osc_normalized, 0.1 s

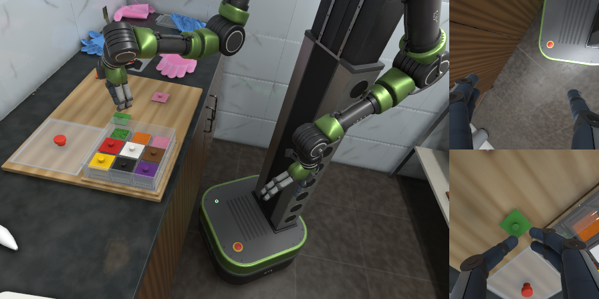R 548 -144 958, -1 2 -100, -35 94 2, 17, tips 0 -18 146, 12 16 146, -12 16 146. L 122 222 787, 38 0 -93, -93 0 -38, 126, tips 0 75 145, 12 -74 147, -12 -74 147. Base. Camera 597 633 1537, -35 -61 -71, -91 39 12

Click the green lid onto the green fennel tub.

[0.003, -0.009, -0.048, -0.006, -0.006, -0.040, 0.74, 0.000, 0.000, 0.000, 0.000, 0.000, 0.000, 0.000, 0.000, 0.000, 0.000, 0.000, 0.000, 0.000, 0.000, 0.000, -1.00, 0.000, 0.000, 0.000, 0.000, 0.000, 0.000, 0.000, 0.000, 0.000, 0.000, 0.000, 0.000]
